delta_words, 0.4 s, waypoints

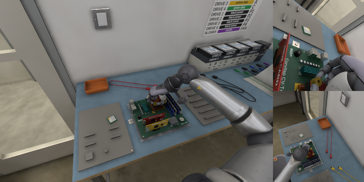R 83 418 374, 0 100 -1, -95 0 31, 4, tips 14 27 90, 15 50 91, 6 37 61, -9 34 54. Base. Head -30 42. Camera 476, 0 67 74, 100 0 0

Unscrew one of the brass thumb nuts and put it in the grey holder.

R left 2 near 2 ccw 37 close 4t501509497i502491495m500500496r500500497 B501501500 E499500
